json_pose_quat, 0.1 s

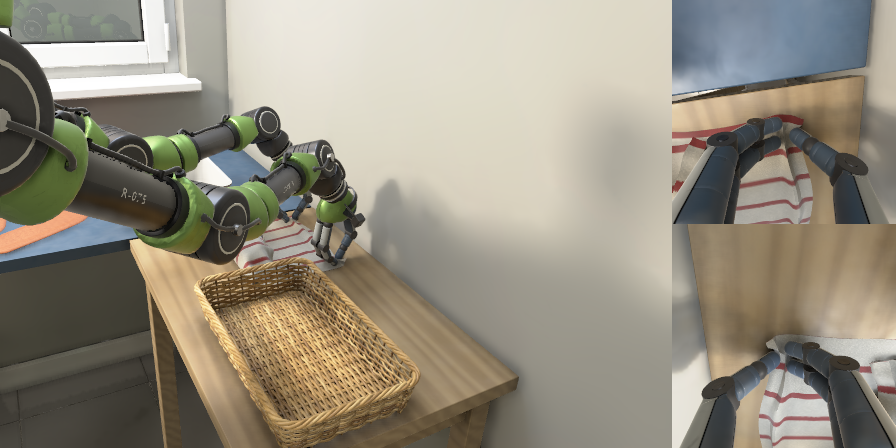R 736 74 817, 1 0 -100, -100 1 -1, 5, tips 0 -13 145, 12 9 146, -12 10 146. L 780 294 817, 1 0 -100, 91 -41 1, 7, tips 0 15 145, 12 -10 146, -12 -10 146. Base. Camera 42 -697 1389, 60 67 -43, 76 -65 5
{"right": {"position": [0.736, 0.074, 0.817], "rotation": [0.005, -0.703, 0.712, -0.002], "gripper": 0.005, "thumb": [0.000, -0.013, 0.145], "index": [0.012, 0.009, 0.146], "middle": [-0.012, 0.010, 0.146]}, "left": {"position": [0.780, 0.294, 0.817], "rotation": [0.003, 0.841, 0.541, 0.003], "gripper": 0.007, "thumb": [0.000, 0.015, 0.145], "index": [0.012, -0.010, 0.146], "middle": [-0.012, -0.010, 0.146]}, "base": [0.000, 0.000, 0.000]}

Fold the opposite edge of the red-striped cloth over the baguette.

{"right": {"position": [0.729, 0.074, 0.811], "rotation": [0.000, -0.703, 0.712, 0.000], "gripper": 0.000, "thumb": [0.000, -0.008, 0.145], "index": [0.012, 0.005, 0.146], "middle": [-0.012, 0.006, 0.146]}, "left": {"position": [0.773, 0.296, 0.810], "rotation": [-0.002, 0.841, 0.541, -0.002], "gripper": 0.001, "thumb": [0.000, 0.010, 0.145], "index": [0.012, -0.007, 0.146], "middle": [-0.012, -0.006, 0.147]}}
